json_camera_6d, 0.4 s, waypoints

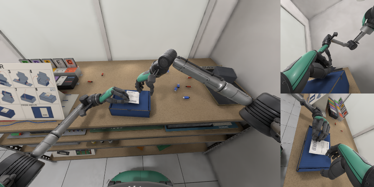R 28 -9 544, 13 70 70, -86 -27 43, 50, tips 15 15 125, 21 79 125, 4 80 126, -12 80 122, -28 82 109. L -72 35 524, 93 34 17, -38 80 47, 0, tips 16 -41 124, 21 -53 125, 4 -51 125, -13 -48 121, -27 -50 109. Base. Head 0 42. Camera 1334, 0 -68 -73
{"right": {"position": [0.028, -0.009, 0.544], "rotation": [-0.492, 0.658, -0.569, -0.861, -0.272, 0.430], "gripper": 0.050, "thumb": [0.015, 0.015, 0.125], "index": [0.021, 0.079, 0.125], "middle": [0.004, 0.080, 0.126], "ring": [-0.012, 0.080, 0.122], "little": [-0.028, 0.082, 0.109]}, "left": {"position": [-0.072, 0.035, 0.524], "rotation": [-0.022, 0.501, -0.865, -0.378, 0.797, 0.471], "gripper": 0.000, "thumb": [0.016, -0.041, 0.124], "index": [0.021, -0.053, 0.125], "middle": [0.004, -0.051, 0.125], "ring": [-0.013, -0.048, 0.121], "little": [-0.027, -0.050, 0.109]}, "base": [0.000, 0.000, 0.000], "head": [0.001, 0.733]}

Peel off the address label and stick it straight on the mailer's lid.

{"right": {"position": [-0.007, -0.011, 0.560], "rotation": [-0.405, 0.698, -0.590, -0.903, -0.203, 0.380], "gripper": 0.050, "thumb": [0.015, 0.014, 0.125], "index": [0.021, 0.079, 0.125], "middle": [0.004, 0.080, 0.125], "ring": [-0.012, 0.080, 0.122], "little": [-0.028, 0.082, 0.109]}, "left": {"position": [-0.072, 0.036, 0.524], "rotation": [-0.029, 0.500, -0.865, -0.381, 0.795, 0.472], "gripper": 0.000, "thumb": [0.015, -0.051, 0.120], "index": [0.020, -0.047, 0.122], "middle": [0.004, -0.049, 0.124], "ring": [-0.012, -0.045, 0.119], "little": [-0.027, -0.049, 0.109]}, "base": [0.000, 0.000, -0.001], "head": [-0.005, 0.733]}
